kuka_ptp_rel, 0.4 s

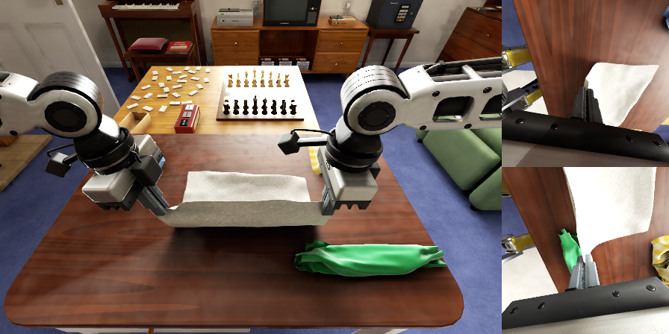R joints 102 42 -106 123 93 -79 -12, 354 -136 930, 0 0 -100, 100 0 0, 2. L joints 109 55 -116 125 99 -65 145, 354 163 929, -1 -21 -98, 99 -17 3, 2. Torso joints 397. Base. Head 0 46. Camera 121 0 1271, 70 0 -72, 0 -100 0

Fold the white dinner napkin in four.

R: PTP_REL {A1 -0.91, A2 -2.65, A3 1.50, A4 -10.33, A5 2.08, A6 -1.46, A7 -7.66}
R: GRIP(3.7)
L: PTP_REL {A1 -2.24, A2 -4.86, A3 2.72, A4 -12.32, A5 4.60, A6 -2.05, A7 -7.83}
L: GRIP(3.3)
